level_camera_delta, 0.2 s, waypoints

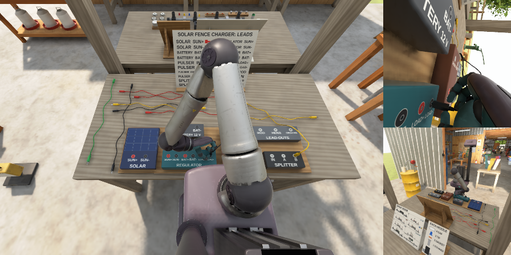R 98 713 234, 60 62 -50, 64 0 77, 8, tips 17 30 107, 18 63 107, 7 43 72, -10 40 64, -22 40 57. Base. Head 0 62. Camera 1642, 0 88 47, 100 0 0

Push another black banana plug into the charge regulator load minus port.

R501492499500500500504t500498499i499503500m500500501r500500502l500500502
